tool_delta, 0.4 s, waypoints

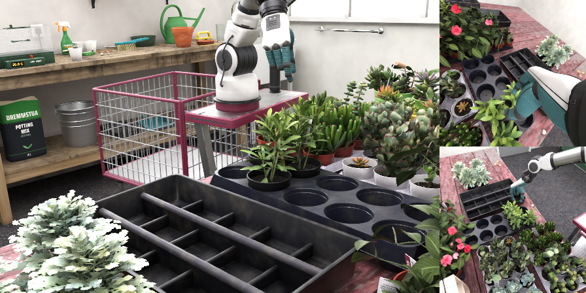R 161 178 1115, 27 95 13, -26 21 -94, 23, tips 15 20 124, 15 73 125, 7 43 74, -10 40 66. Camera 492, -1 30 95, 100 4 0

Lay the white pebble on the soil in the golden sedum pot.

R354505464492503506496t500502500i500498500m500500499r500500499
